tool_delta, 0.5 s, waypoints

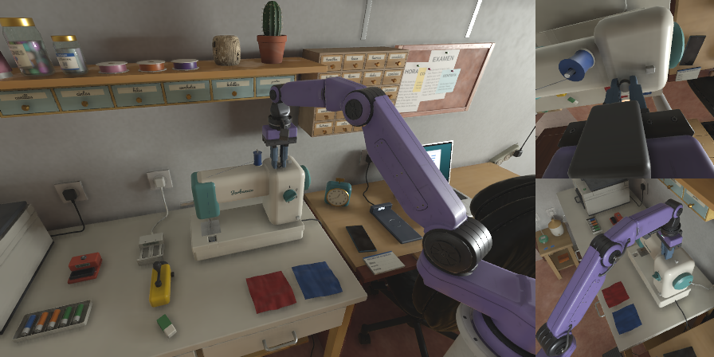R 35 392 727, 0 100 0, 96 0 28, 19. Camera 699, 0 53 85, 100 0 0

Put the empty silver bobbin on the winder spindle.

R501500505500500500513
